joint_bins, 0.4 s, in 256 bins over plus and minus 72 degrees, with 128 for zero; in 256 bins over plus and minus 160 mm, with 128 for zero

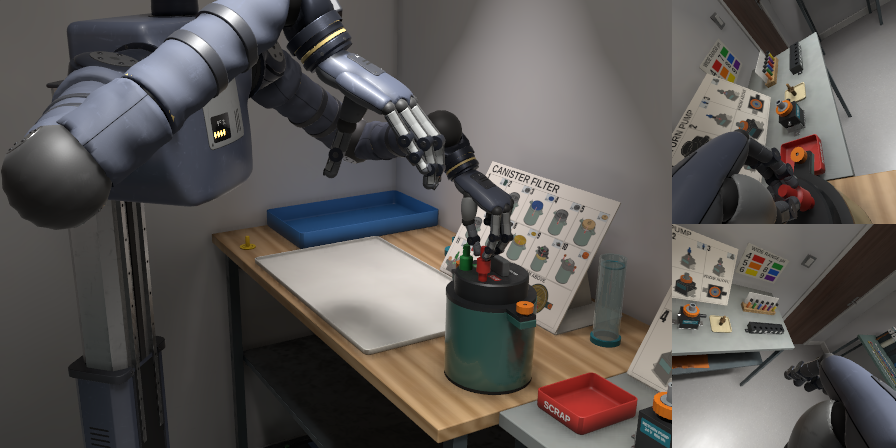R joints 75 68 -43 129 -105 99 -128, 448 -278 1361, 0 0 -100, 100 0 0, 96, tips 15 -12 123, 21 106 124, 4 106 125, -13 107 122, -28 104 102. L joints 30 49 -37 117 44 -70 24, 508 196 1110, 1 -3 -100, -92 40 -2, 6, tips 15 -36 124, 24 -57 125, 6 -57 125, -10 -42 56, -22 -42 51. Torso joints 921. Base. Camera 667 -1116 1578, -29 91 -31, 95 31 -1

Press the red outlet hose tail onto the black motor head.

128 128 128 128 128 128 128 255 128 128 128 128 128 128 128 128 128 128 128 128 128 128 128 126 128 127 127 126 130 127 0 128 128 128 128 128 128 128 128 128 128 128 128 128 128 128 128 128 128 128
